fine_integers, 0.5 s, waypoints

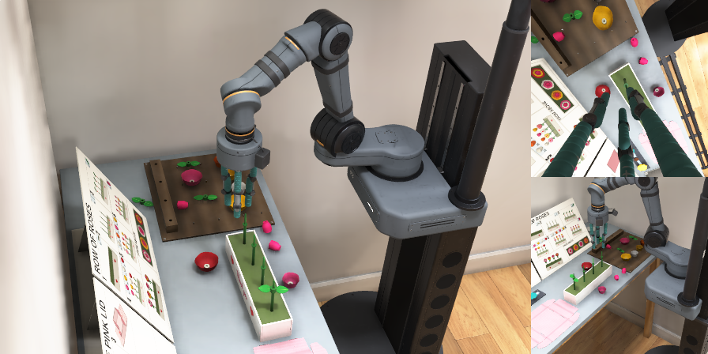R 486 71 183, 0 0 -100, -97 -23 0, 39. Base. Camera 821 1331 1332, -23 -74 -63, -96 27 5
48624,7109,18288,-24633,19495,15,3924,0,0,0

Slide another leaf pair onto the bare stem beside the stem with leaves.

51339,-11351,12862,-24854,19333,38,3921,0,8,0
